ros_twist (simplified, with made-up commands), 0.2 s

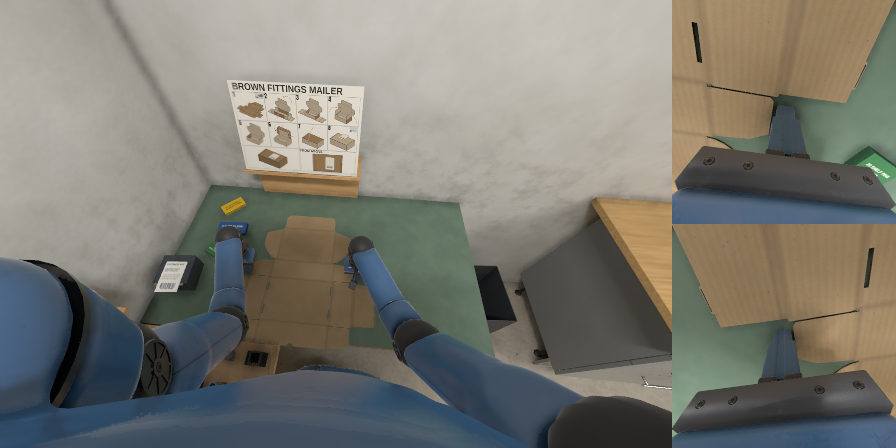R 496 -12 12, 0 0 -100, -6 100 0, 0. L 474 406 12, 0 1 -100, -5 100 1, 0. Base. Head 8 55. Camera 100 9 916, 57 8 -82, 14 -99 0

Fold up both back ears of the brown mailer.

right_twist: {linear: {x: 0.000, y: 0.032, z: 0.015}, angular: {x: 0.00, y: 0.00, z: 0.00}}
right_gripper: {position: 0.000}
left_twist: {linear: {x: -0.001, y: -0.027, z: 0.015}, angular: {x: 0.00, y: 0.00, z: 0.00}}
left_gripper: {position: 0.000}
cmd_vel: {linear: {x: 0.000, y: 0.000}, angular: {z: 0.00}}
head: {pan: 0.00, tilt: 0.00}
